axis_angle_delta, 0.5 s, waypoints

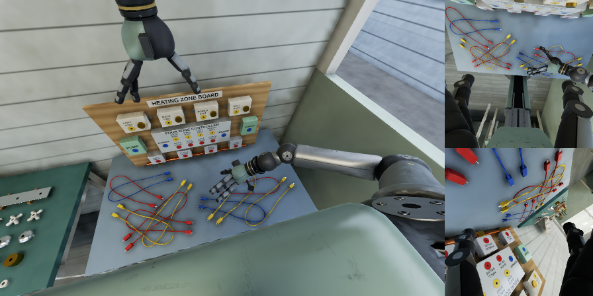R 400 -75 144, 10 81 -57, -75 44 49, 126, tips 0 -76 145, 23 103 129, 0 74 147, -23 103 129. L 484 35 557, 0 0 -100, 0 -100 0, 126, tips 0 76 145, 23 -102 129, 0 -74 147, -23 -102 129. Base. Camera 126 -20 772, 58 -14 -80, -24 -97 0

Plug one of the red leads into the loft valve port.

right position: 2.1 -2.0 -1.3; rotation: -0.46 -0.54 0.71 33.5; thumb: 0.0 0.0 0.0; middle: 0.0 0.0 0.0
left position: 0.0 0.0 0.0; thumb: 0.0 0.0 0.0; index: 0.0 0.0 0.0; ring: 0.0 0.0 0.0
base: 0.0 0.0 0.0
